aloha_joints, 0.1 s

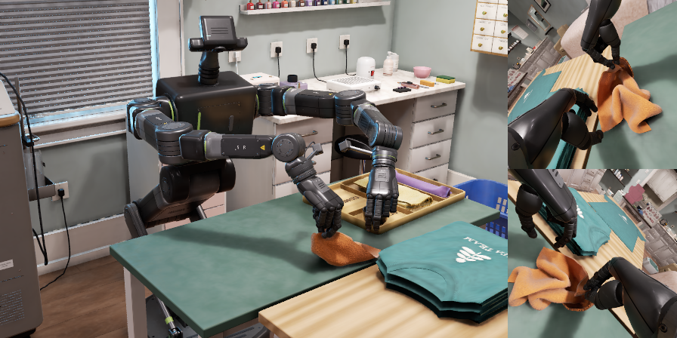R joints 102 12 -85 52 75 -61 23, 724 -45 92, 0 0 -100, 94 34 0, 0, tips 14 37 125, 24 48 125, 6 50 124, -10 42 56, -22 42 51. L joints 106 20 -98 48 112 -52 -21, 724 107 82, 3 -3 -100, -72 70 -4, 36, tips 15 -21 125, 24 -72 126, 6 -72 125, -10 -40 66, -21 -39 59. Torso joints 175. Base. Camera 1764 -915 738, -79 51 -34, 54 84 1
[1.853, 0.353, -1.716, 0.842, 1.948, -0.902, -0.373, 0.37, 0.015, -0.021, 0.125, 0.024, -0.072, 0.126, 0.006, -0.072, 0.125, -0.010, -0.040, 0.066, -0.021, -0.039, 0.059, 1.788, 0.212, -1.491, 0.910, 1.308, -1.062, 0.401, 0.00, 0.014, 0.037, 0.125, 0.024, 0.048, 0.125, 0.006, 0.050, 0.124, -0.010, 0.042, 0.056, -0.022, 0.042, 0.051, 0.175, 0.000, 0.000, 0.000]

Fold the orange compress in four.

[1.848, 0.348, -1.711, 0.832, 1.952, -0.907, -0.389, 0.38, 0.015, -0.021, 0.125, 0.025, -0.073, 0.126, 0.006, -0.072, 0.125, -0.010, -0.040, 0.066, -0.021, -0.039, 0.059, 1.788, 0.213, -1.491, 0.911, 1.307, -1.061, 0.401, 0.00, 0.021, 0.082, 0.098, 0.017, 0.027, 0.114, 0.004, 0.033, 0.113, -0.010, 0.043, 0.056, -0.021, 0.041, 0.052, 0.175, 0.000, 0.000, 0.000]
